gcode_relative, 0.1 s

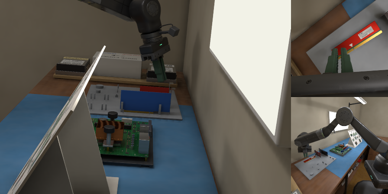R 810 -90 831, 25 -17 -95, -88 -45 -16, 6. Base. Camera -111 -1315 1171, 56 79 -26, 83 -56 7

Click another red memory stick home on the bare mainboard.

G91 G1 X-3.1 Y-4.6 Z0.6 A3.2 B1.4 C-8.5 S37.5
